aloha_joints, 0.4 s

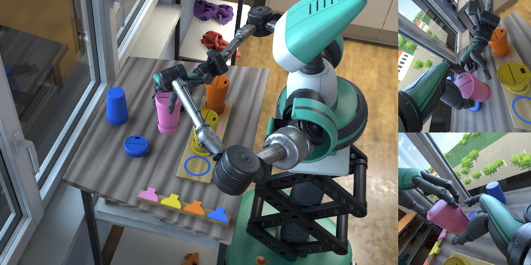R joints 78 49 -79 127 19 -34 132, 481 76 175, 4 93 -36, 100 -3 4, 96, tips 15 -7 124, 24 104 125, 7 104 125, -10 39 63, -21 39 58. L joints 133 60 -104 113 120 -58 -22, 476 114 231, 7 -2 -100, -33 94 -4, 74, tips 14 -4 125, 24 -92 126, 7 -94 125, -10 -43 56, -22 -41 51. Torso joints 182. Base. Camera 173 1259 1333, 12 -68 -72, -97 -23 5
[2.316, 1.044, -1.810, 1.964, 2.090, -1.017, -0.391, 0.77, 0.014, -0.004, 0.125, 0.024, -0.092, 0.126, 0.007, -0.094, 0.125, -0.010, -0.043, 0.056, -0.022, -0.041, 0.051, 1.361, 0.848, -1.374, 2.225, 0.336, -0.585, 2.311, 1.00, 0.015, -0.007, 0.124, 0.024, 0.104, 0.125, 0.007, 0.104, 0.125, -0.010, 0.039, 0.063, -0.021, 0.039, 0.058, 0.182, 0.000, 0.000, 0.000]

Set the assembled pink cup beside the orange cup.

[2.299, 0.944, -1.716, 1.841, 2.290, -1.176, -0.661, 0.62, 0.020, -0.062, 0.108, 0.021, -0.064, 0.124, 0.006, -0.062, 0.118, -0.010, -0.043, 0.056, -0.022, -0.041, 0.051, 1.842, 0.852, -1.640, 2.020, 0.988, -0.623, 1.759, 0.85, 0.015, 0.000, 0.124, 0.024, 0.095, 0.126, 0.007, 0.096, 0.125, -0.010, 0.041, 0.066, -0.021, 0.039, 0.059, 0.184, 0.000, 0.000, 0.000]
